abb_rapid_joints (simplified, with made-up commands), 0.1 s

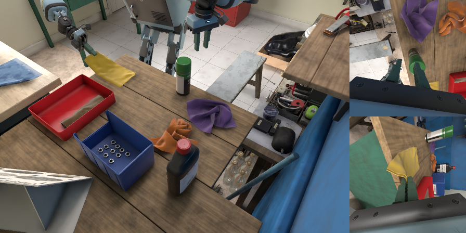R joints 114 57 -118 114 -26 14 5, 469 -117 66, 21 85 -48, 12 46 88, 3. L joints 133 69 -88 94 97 -106 78, 484 450 254, 1 0 -100, 79 -62 1, 30. Torso joints 401. Base. Camera 1253 670 750, -60 -26 -75, -39 92 -1
T_ROB_R: MoveAbsJ [114.4,57.0,-117.6,113.7,-25.9,14.1,4.7], v10, fine, tool0;
T_ROB_R: g_MoveTo 2.7;
T_ROB_L: MoveAbsJ [132.6,69.2,-87.6,94.1,96.7,-105.8,77.7], v10, fine, tool0;
T_ROB_L: g_MoveTo 29.8;
Set_torso [401.1];
Set_base [0.0,0.0,0.0];

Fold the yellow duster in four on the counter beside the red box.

T_ROB_R: MoveAbsJ [128.8,54.3,-130.2,116.5,-28.7,12.8,13.7], v600, fine, tool0;
T_ROB_R: g_MoveTo 0.0;
Set_base [0.1,-0.2,0.0];
